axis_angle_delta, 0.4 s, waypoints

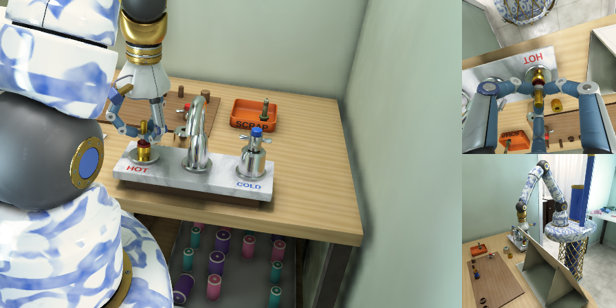R 445 10 941, 0 0 -100, 71 70 0, 19, tips 0 -19 132, 15 8 132, -15 8 132. Base. Camera -282 -191 1372, 85 4 -52, 11 -99 10

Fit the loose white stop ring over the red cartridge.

position: 0.0 0.0 -1.1; gripper: 0.4; thumb: 0.0 0.2 -0.1; index: -0.4 -0.2 -0.2; middle: 0.4 -0.2 -0.2
base: 0.0 0.0 0.0
